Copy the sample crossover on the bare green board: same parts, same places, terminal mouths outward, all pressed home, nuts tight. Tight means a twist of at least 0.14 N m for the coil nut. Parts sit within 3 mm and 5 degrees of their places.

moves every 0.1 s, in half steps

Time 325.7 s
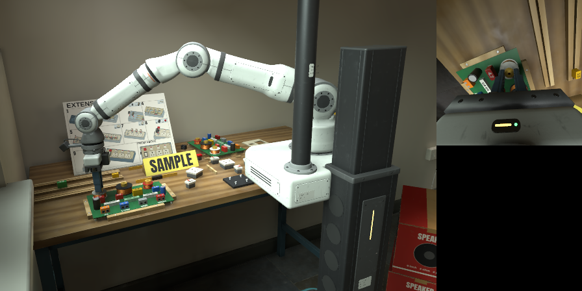C519 R400628523500600500493500600020e482526527

R498500501500614500500
R498500501502614499500
R498500501503616501500
R498500501503616501500
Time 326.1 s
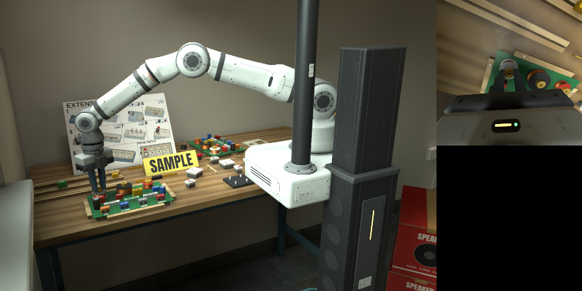C519 R400628523500600500569500572020e482526527

R498500501501614502500
R498500501500614500500
R498500501502614499500
R498500501503614501500
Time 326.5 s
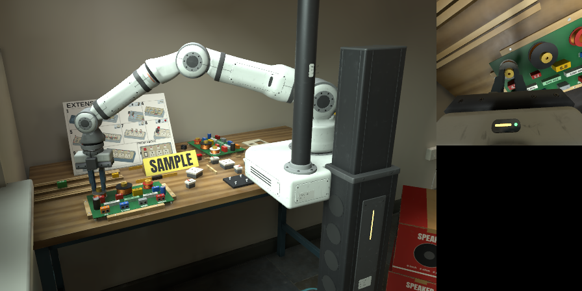C519 R400628523500600500600500499020e482526527

R500500500503614501500
R500500500501614502500
R500500500501614502500
R500500500500614500500
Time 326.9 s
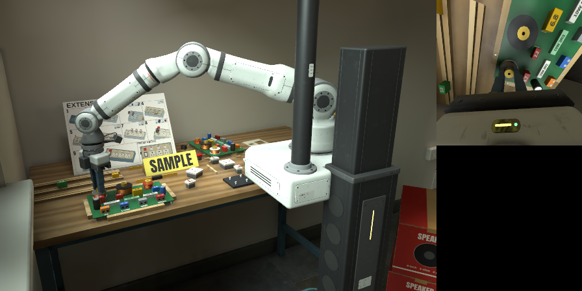C519 R400628523500600500567500426020e482526527

R500500500502606499510
R500500500502570499508
hold
hold
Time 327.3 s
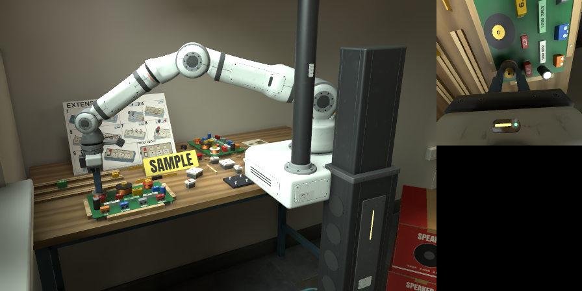C519 R400628523500600500532500405028e482526527

hold
hold
R500500500500454500500
R500500500498408501500
R500500500498388501500
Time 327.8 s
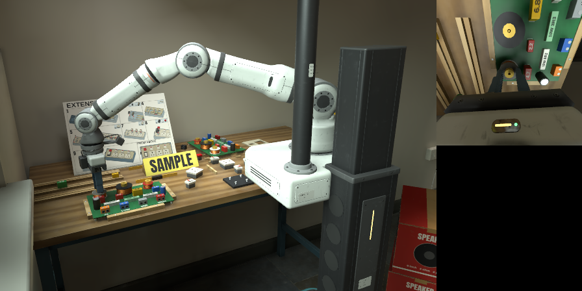C519 R399628523500600500560500420028e482526527

R500498500498386501500
R500500500500386500500
R500500500500386500500
R500500500499386498500
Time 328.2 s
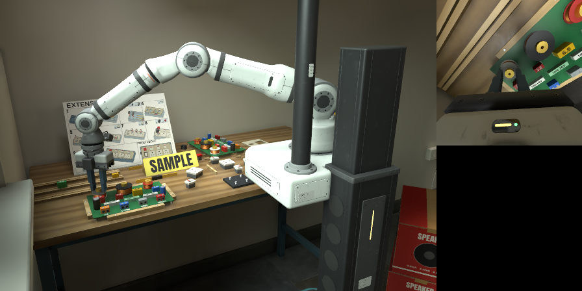C519 R399628523500600500599500489028e482526527

R500500500497386499500
R500500500498386501500
R500498500500386500500
R500498500500386500500
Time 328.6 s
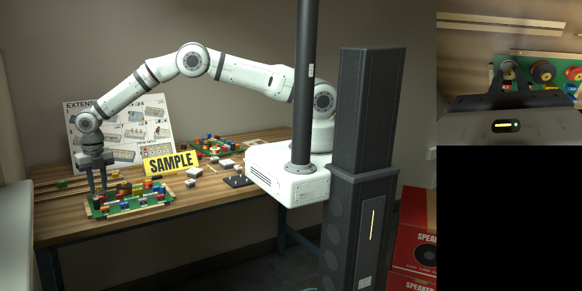C519 R399628523500600500576500565028e482526527

R502500499499386498500
R501500502497386499500
R500500500498386501500
R500500500500386500500
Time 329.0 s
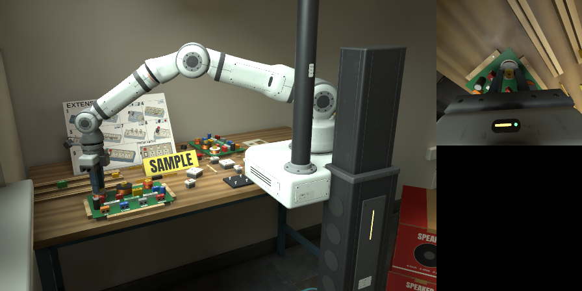C519 R399628523500600500514500599028e482526527

R500500500500386500500
R500500500500386500500
R500500500498386501500
R500498500500384500500
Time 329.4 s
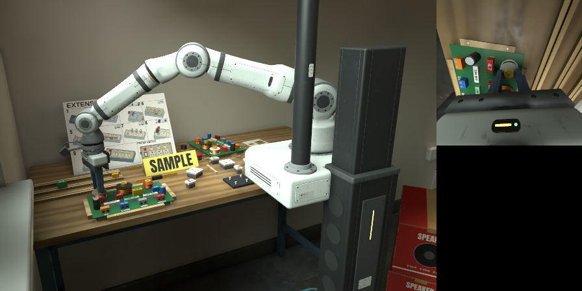C519 R399628523500600500429500571028e482526527

R500498500500386500500
R500500500499386498500
R500500500499386498500
R500500500498386501500
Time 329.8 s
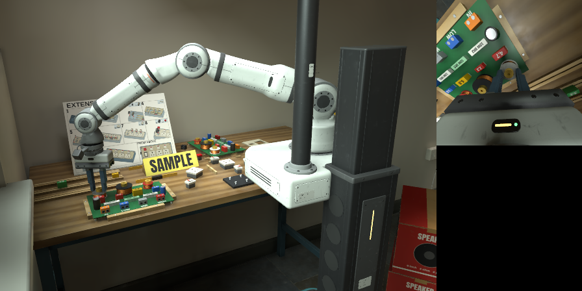C519 R399628523501600500400501496028e482527527

R500498500498386501500
R502498499498386501500
R500500500500386500500
R500500500500386500500
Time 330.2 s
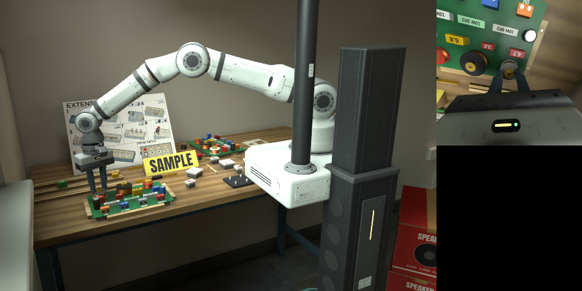C519 R399628523500600500435500424028e482526527

R500500500500392500500
R500500500498430501500
hold
hold
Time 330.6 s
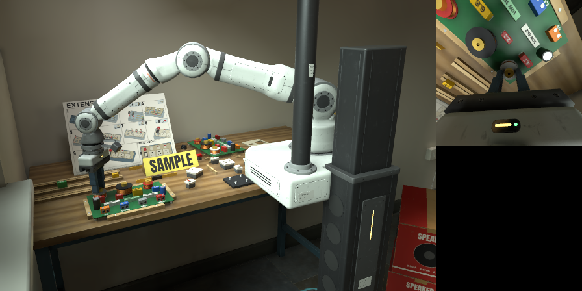C519 R399628523500600500481500402028e482526527

R500500500500500500472
hold
hold
hold
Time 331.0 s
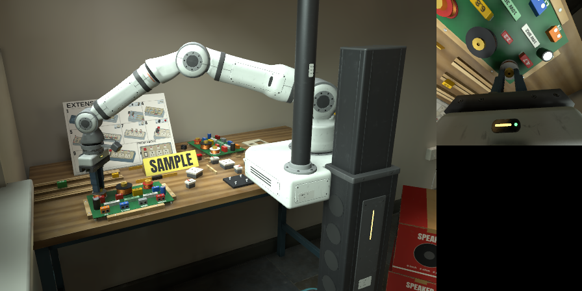C519 R399628523500600500481500402020e482526527

hold
hold
R502500499500546500500
R502500499502592499500
R502500499502614499500
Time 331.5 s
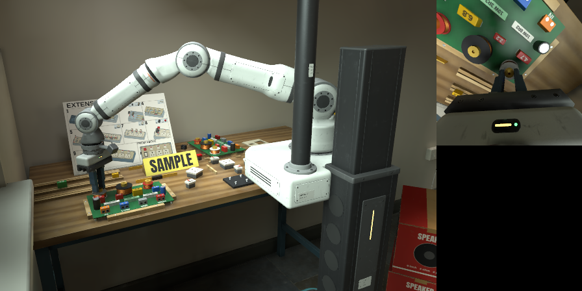C519 R399628524500600500451500413020e482526527

R502500499502614499500
R502500499500614500500
R499500498500614500500
R499500498502614499500
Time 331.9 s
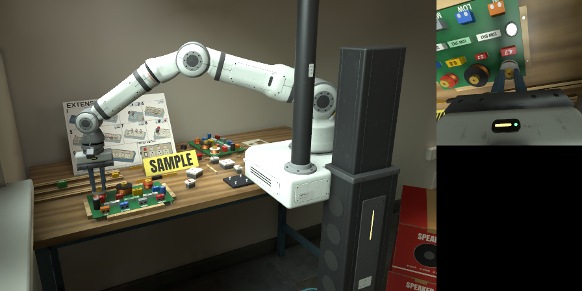C519 R400628524500600500403500476020e482526527

R499500498502614499500
R499500498500614500500
R499500498500616500500
R499500498500616500500
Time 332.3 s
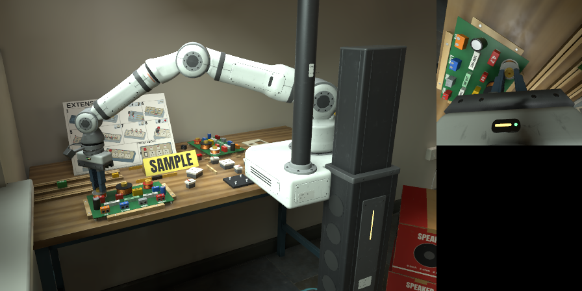C519 R400628524500600500417500555020e482526527

R497500499501614502500
R497500499501614502500
R497500499503614501500
R497500499502614499500
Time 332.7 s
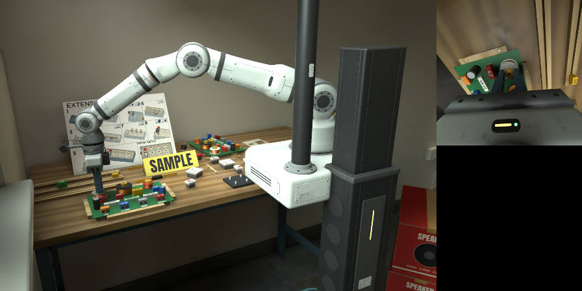C519 R400628523500600500484500599020e482526527

R497500499501614502500
R498500501501614502500
R498500501501614502500
R498500501500616500500
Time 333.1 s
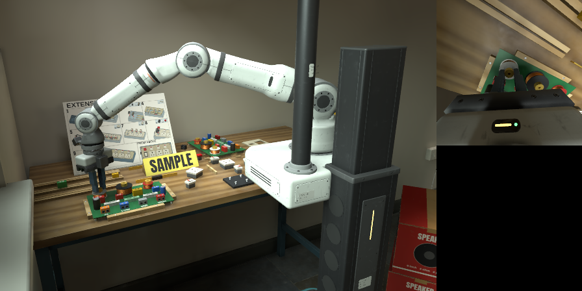C519 R400628523500600500561500579020e482526527

R498500501502616499500
R498500501502614499500
R499500503503614501500
R499500503503614501500
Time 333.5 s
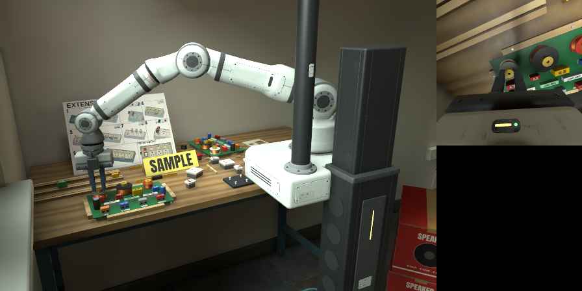C519 R400628523500600500600500509020e482526527

R498500501503614501500
R500500500502614499500
R500500500500614500500
R500500500501616502500
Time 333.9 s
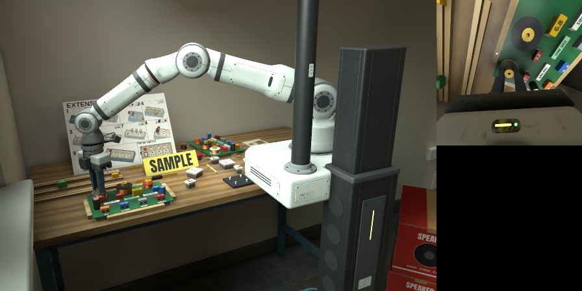C519 R399628523500600500574500433020e482526527

R500500500503608501510
R500500500502568499508
R500500500500526500500
hold
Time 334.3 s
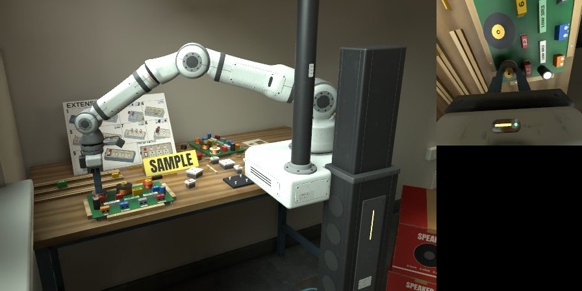C519 R399628523500600500532500405028e482526527

hold
hold
hold
hold
R502500499500454500500
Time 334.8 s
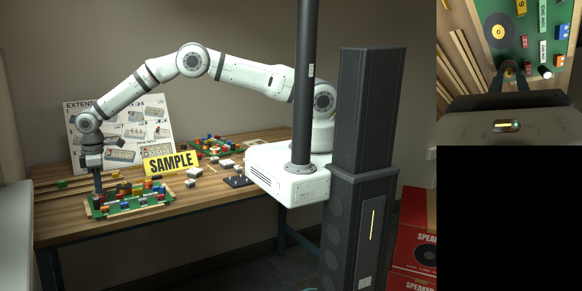C519 R399628523500600500534500406028e482526527

R500500500500410500500
R500500500500388500500
R500500500499386498500
R500500500497386499500
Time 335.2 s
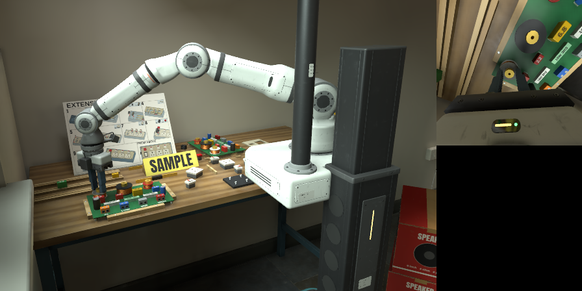C519 R399628523500600500591500459028e482526527

R500500500498386501500
R500500500498386501500
R502498499500386500500
R500500500500386500500
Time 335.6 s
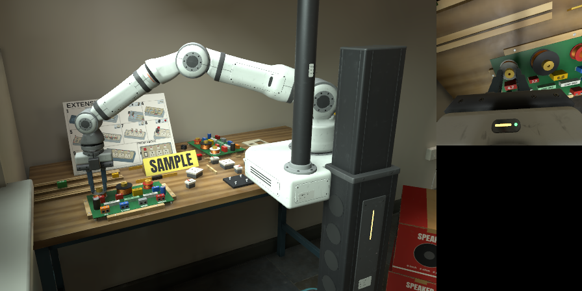C519 R400628523500600500592500539028e482526527

R500498500500386500500
R500500500499386498500
R500500500499386498500
R500500500497386499500
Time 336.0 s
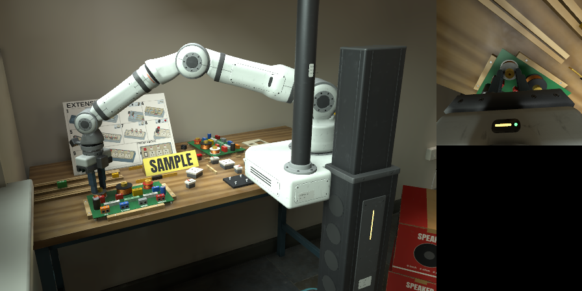C519 R399628523500600500535500594028e482527527

R500498500498386501500
R500500500498386501500
R500500500500384500500
R500500500500384500500
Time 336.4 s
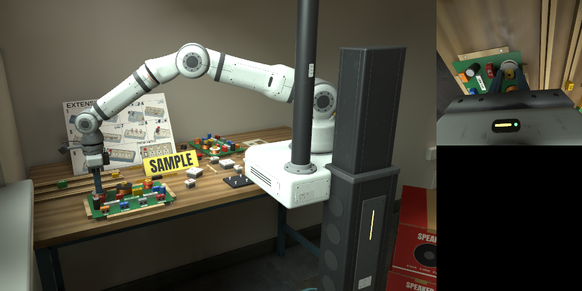C519 R399628523500600500454500589028e482526527

R502498499500386500500
R502500499500386500500
R500500500500386500500
R500500500497386499500
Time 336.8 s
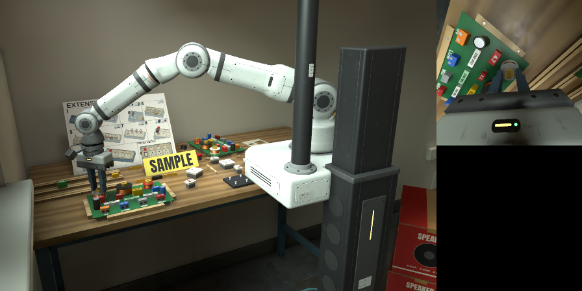C519 R399628523500600500404500527028e482526527

R500500500497386499500
R501500502500386500500
R500498500500386500500
R500498500498386501500
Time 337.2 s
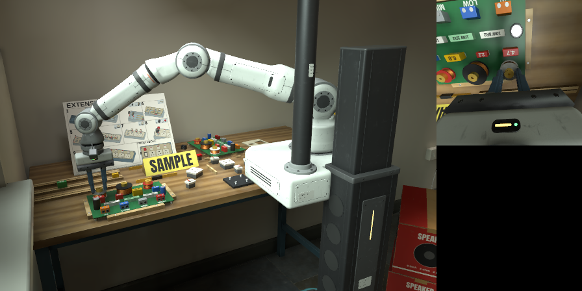C519 R399628523500600500415500448028e482526527

R500500500498386501500
R500500500498386501500
R500500500500394500500
R500500500500432500500
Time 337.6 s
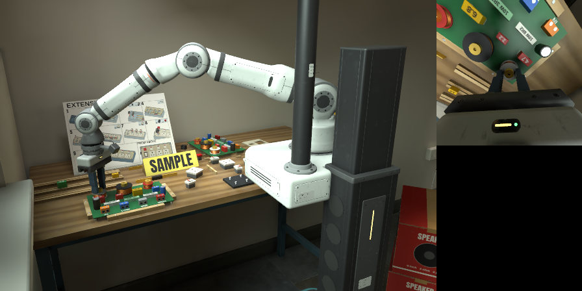C519 R399628523500600500475500403028e482526527

R500500500500472500500
hold
R500500500500500500472
hold
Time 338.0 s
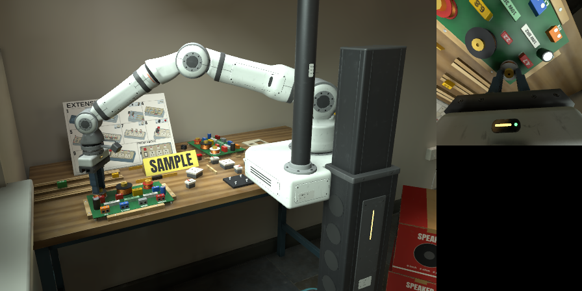C519 R399628523500600500480500402028e482526527

hold
R500498500
hold
hold
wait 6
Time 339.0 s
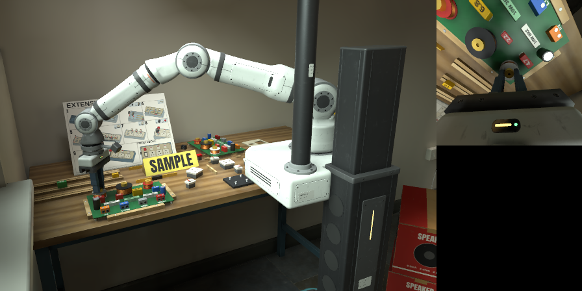C519 R399628523500600500480500402020e482526527

R500496500500546500500
R500498500500592500500
R499498498500612500500
R499498498502614499500
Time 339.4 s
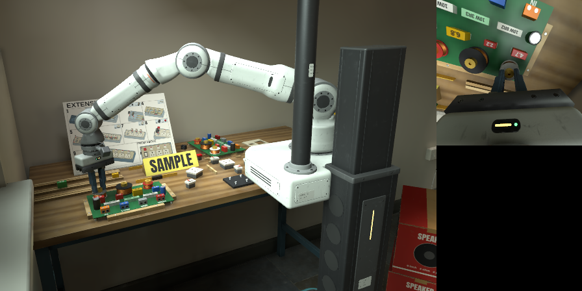C519 R399628524500600500427500432020e482526527

R499498498502614499500
R499498498503614501500
R499498498503614501500
R499498498500614500500
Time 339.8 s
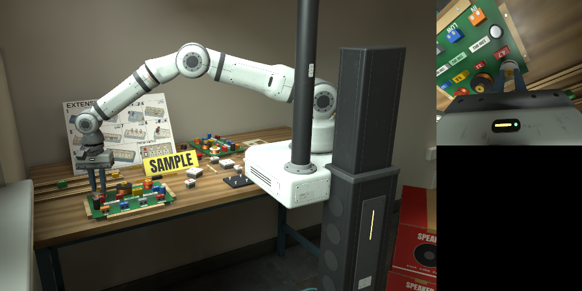C519 R400628524500600500400500507020e482526527

R499498498500614500500
R499498498500614500500
R497498499501614502500
R497498499503614501500
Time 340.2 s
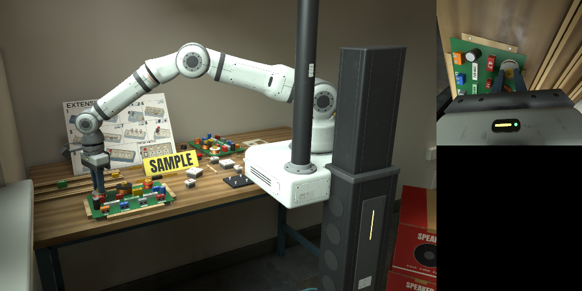C519 R400628524500600500437500578020e482526527

R497498499502614499500
R497498499501614502500
R497498499501614502500
R497498499501614502500
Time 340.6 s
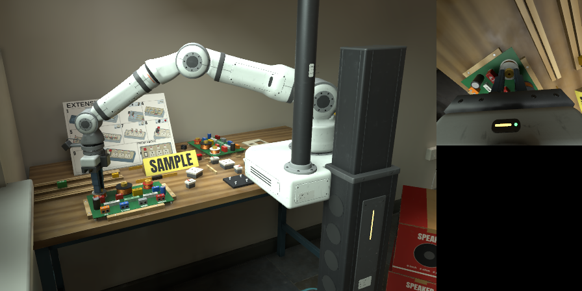C519 R400629523500600500514500599020e482526527

R497498499503614501500
R497498499503616501500
R497498499501616502500
R498498501500614500500
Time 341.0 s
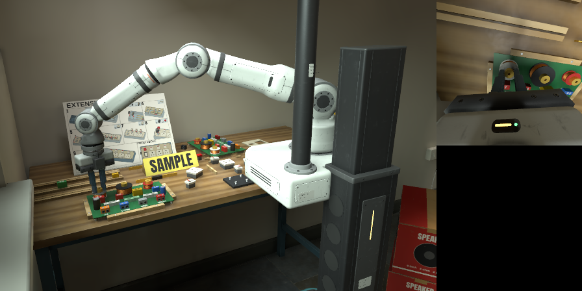C519 R400629523500600500576500565020e482526527

R498498501500614500500
R498498501503614501500
R498498501503614501500
R498498501503614501500
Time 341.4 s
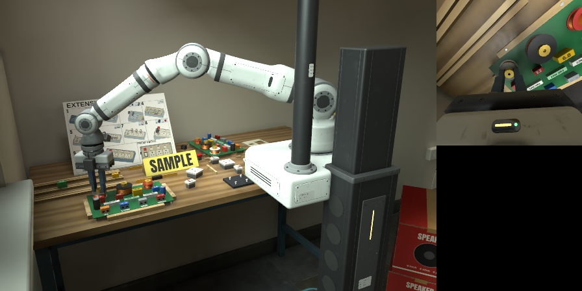C519 R400629523500600500598500478020e482526527

R498498501501614502500
R500498500501614502500
R500498500503614501500
R500498500502606499510
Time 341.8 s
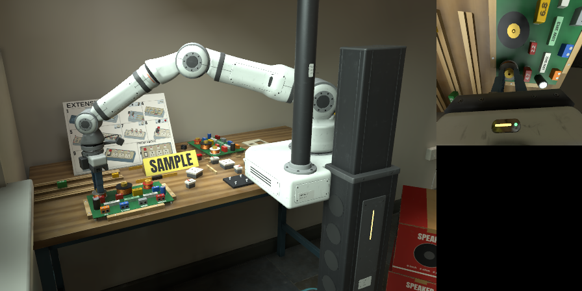C519 R399629523500600500551500414020e482526527

R500498500500568500508
R500498500500528500500
hold
hold
hold
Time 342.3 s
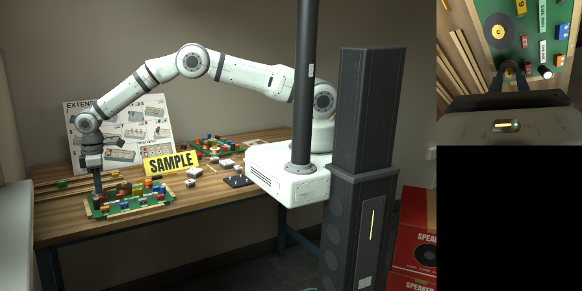C519 R399628523500600500532500405028e482527527

hold
hold
hold
R500500500
hold
R500502500
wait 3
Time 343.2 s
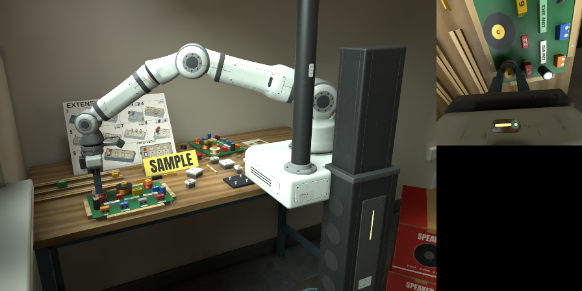C519 R399629523500600500532500405028e481527527

R500498500500454500500
R500498500500408500500
R500498500498388501500
R500500500498386501500
